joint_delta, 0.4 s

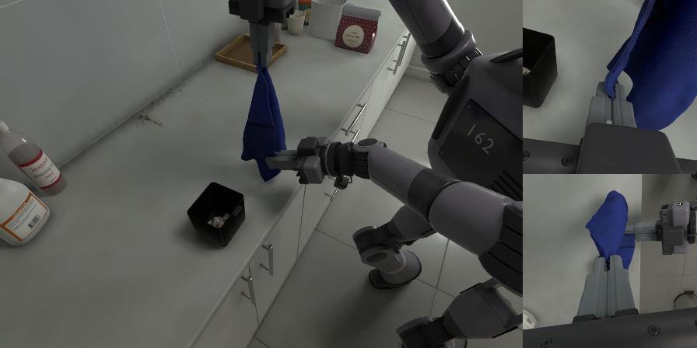R joints 140 14 -134 44 -39 107 148, 510 -234 332, 2 0 -100, -78 63 -2, 4. L joints 111 -8 -115 91 -151 47 -72, 505 -183 112, 74 -56 -38, -59 -80 2, 5. Torso joints 240. Camera 617 265 599, -12 -64 -76, -97 22 -4

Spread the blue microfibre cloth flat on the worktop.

R500500500500500500501496 L500500500500500500500495
